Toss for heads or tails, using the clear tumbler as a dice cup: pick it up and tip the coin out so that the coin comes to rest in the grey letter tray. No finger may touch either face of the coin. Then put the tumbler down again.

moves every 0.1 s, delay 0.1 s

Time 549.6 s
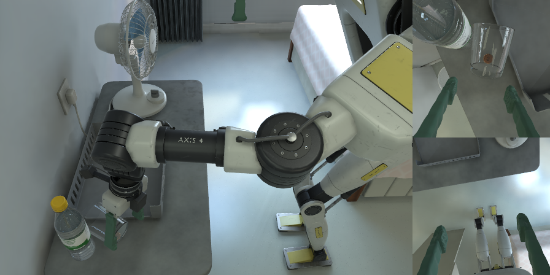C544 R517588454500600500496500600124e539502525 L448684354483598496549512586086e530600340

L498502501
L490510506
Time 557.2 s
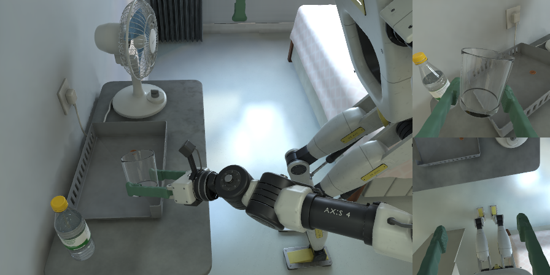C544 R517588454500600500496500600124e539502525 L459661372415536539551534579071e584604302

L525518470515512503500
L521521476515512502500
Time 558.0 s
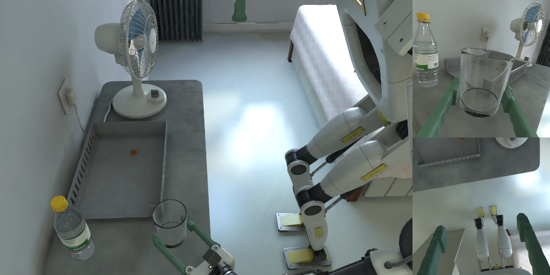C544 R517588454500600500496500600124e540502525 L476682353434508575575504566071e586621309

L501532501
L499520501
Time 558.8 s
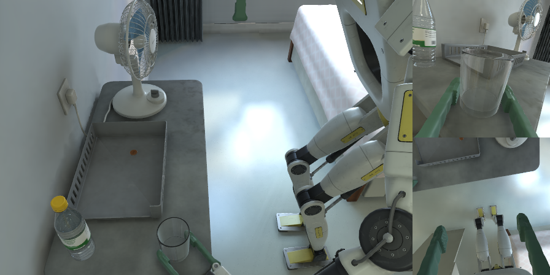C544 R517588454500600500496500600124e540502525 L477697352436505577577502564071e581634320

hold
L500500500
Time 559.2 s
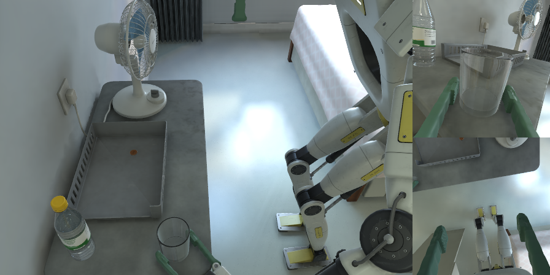C544 R517588454500600500496500600124e540502525 L477697352436506577577502564086e581634319

L508490491
L514481483
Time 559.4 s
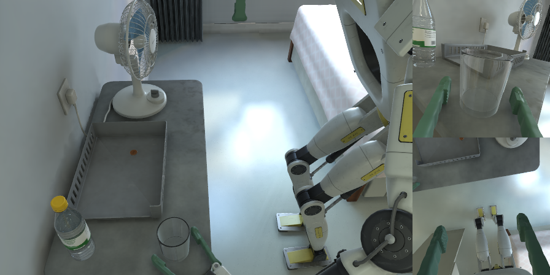C544 R517588454500600500496500600124e540502525 L477696352436506577577503564108e581633319

L519473477
L522469474
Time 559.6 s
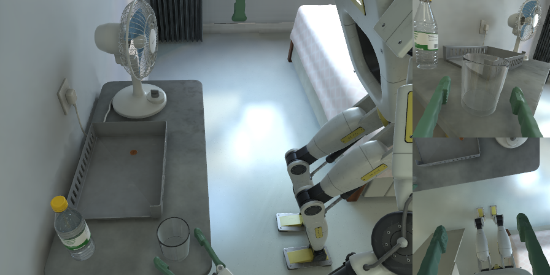C544 R517588454500600500496500600124e540502525 L480693348436506576577503564108e585630315

L523467472501500500500
L522468473
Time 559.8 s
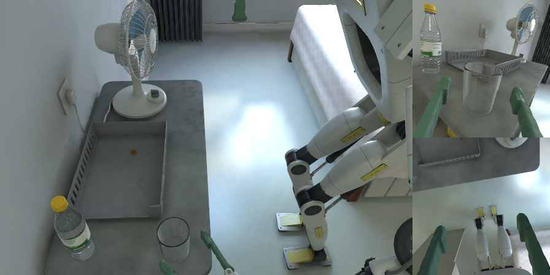C544 R517588454500600500496500600124e540502525 L485686343436506576577503564108e590624309

L520472476
L517476480
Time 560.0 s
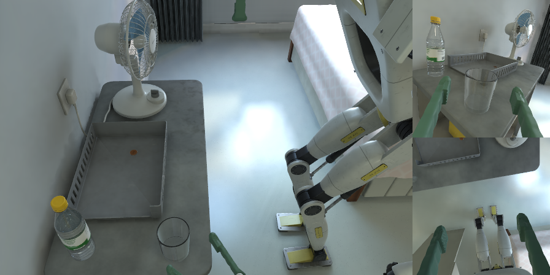C544 R517588454500600500496500600124e540502525 L490679337435506576576502565108e596618305

L510486488
L503495496
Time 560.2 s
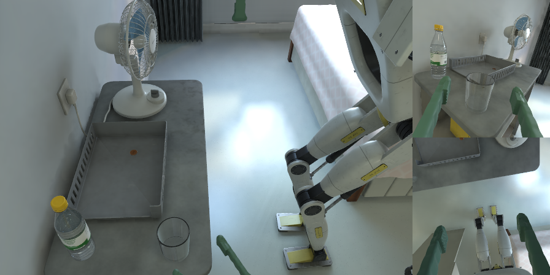C544 R517588454500600500496500600124e540502525 L494674332436506576576502565108e600613302

L500500500
hold
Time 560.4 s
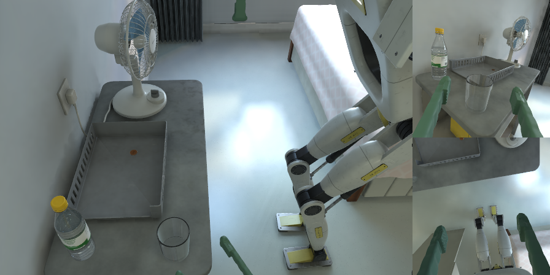C544 R517588454500600500496500600124e540502525 L494672331436506576577502564108e600613302

hold
hold
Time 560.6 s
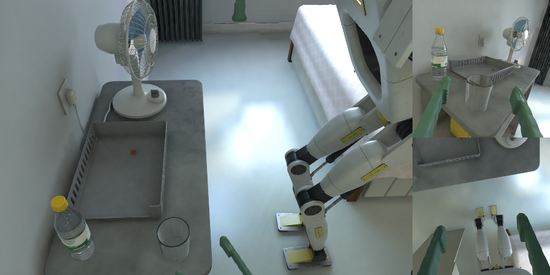C544 R517588454500600500496500600124e540502525 L494672331436506576577502564108e600613302

hold
hold
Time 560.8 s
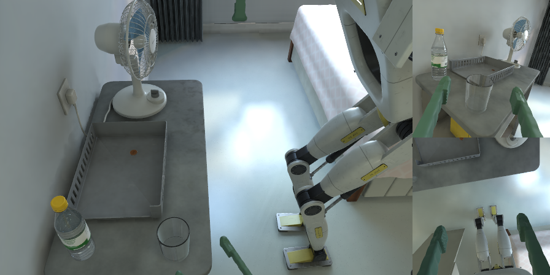C544 R517588454500600500496500600124e540502525 L494672331436505576577502564108e600613302

hold
hold
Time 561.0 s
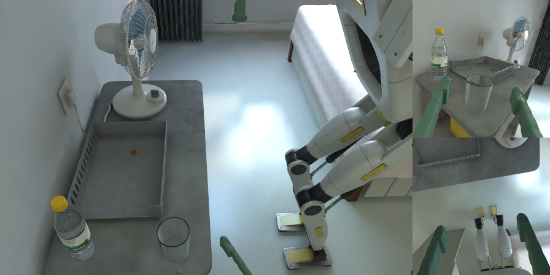C544 R517588454500600500496500600124e540502525 L494672331436505576577502564108e600613302

hold
hold
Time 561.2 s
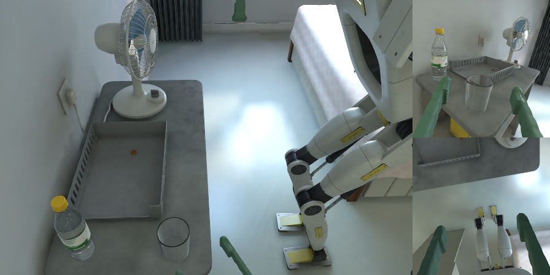C544 R517588454500600500496500600124e540502525 L494672331436505576577502564108e600613302

done
